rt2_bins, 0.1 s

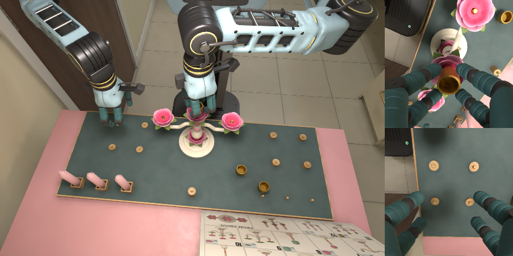R 446 -246 142, 0 0 -100, 100 4 0, 58, tips 19 -37 131, 19 37 131, -19 37 131, -19 -37 131. L 456 -26 220, 0 0 -100, 91 42 0, 16, tips 19 16 131, 19 -16 131, -19 -16 131, -19 16 131. Base. Camera 783 -6 696, -48 -5 -87, -9 100 -1

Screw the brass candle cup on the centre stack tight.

0 128 128 128 128 128 128 121 128 128 128 128 128 128 128 128 128 128 128 128 128 128 127 128 128 170 217 128 128 128 128 128 128 128 128 128 128 128 128 128 128 128
